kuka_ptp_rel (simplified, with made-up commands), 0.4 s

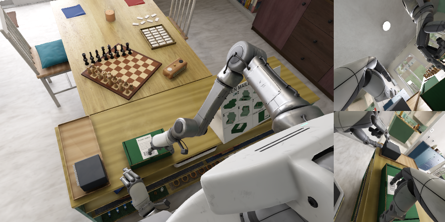R joints 80 33 -134 109 -12 -27 105, 444 -31 831, -4 -9 -100, 43 90 -9, 60, tips 10 -1 134, 16 103 135, 7 47 81, -11 43 71. L joints -6 31 -69 117 82 84 -91, 396 152 883, 87 27 -40, -42 0 -91, 11, tips 15 -32 134, 16 -70 135, 7 -47 80, -11 -44 71. Torso joints 844. Base. Camera 73 176 1779, 50 -29 -82, -43 -90 6

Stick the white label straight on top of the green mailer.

R: PTP_REL {A1 -1.08, A2 -0.32, A3 0.30, A4 -1.07, A5 -0.19, A6 0.19, A7 -0.32}
R: GRIP(60.7)
L: PTP_REL {A1 0.06, A2 0.01, A3 0.06, A4 0.00, A5 0.14, A6 -0.05, A7 -0.01}
L: GRIP(10.9)
